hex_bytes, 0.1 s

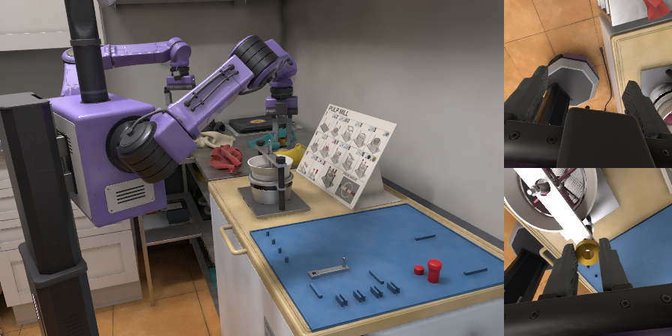R 80 323 1240, 0 100 -1, 99 0 -14, 28. L -268 275 1535, 0 100 0, 99 0 -14, 94. Base. Camera 567, -1 32 95, 100 5 0

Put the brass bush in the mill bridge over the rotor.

8907B77DB8007FD727FFF800800800800800800000800800800
